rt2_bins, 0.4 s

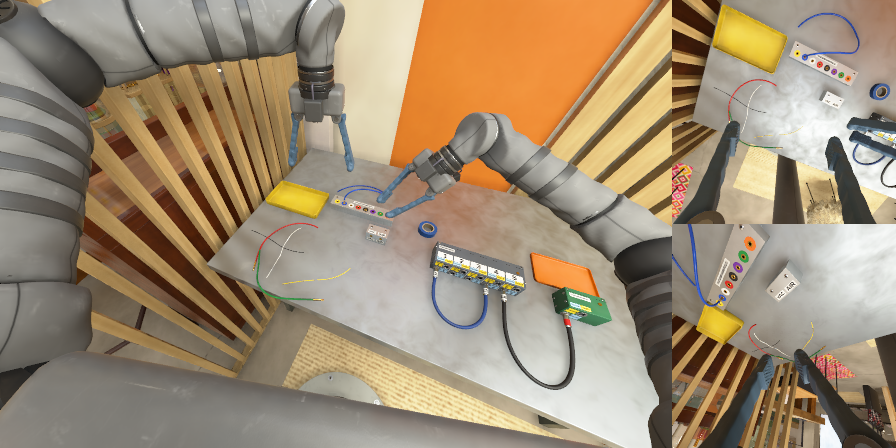R 537 -63 1001, -12 62 -78, -78 -54 -31, 31. L 544 113 1115, 0 0 -100, 0 -100 0, 124. Camera 97 11 1423, 64 10 -76, 15 -99 0

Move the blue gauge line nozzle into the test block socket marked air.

0 158 144 104 157 152 87 191 128 128 128 128 128 128 0
